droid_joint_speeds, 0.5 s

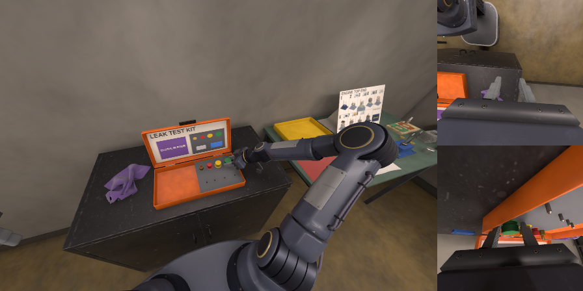R joints 46 33 35 113 20 15 -89, 511 -215 40, 51 51 -70, -71 71 0, 45. L joints -14 -17 -29 98 -27 92 -17, 262 423 268, 0 0 -100, 0 100 0, 39. Torso joints 534. Base. Camera 50 -23 651, 68 -20 -70, -28 -96 0

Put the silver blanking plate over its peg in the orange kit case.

[-0.41, -0.37, -0.27, -0.02, -0.08, 0.16, 0.57, 0.44, 0.00, 0.00, 0.00, 0.00, 0.00, 0.00, 0.00, 0.65, 0.000, 0.000, 0.000, 0.000]
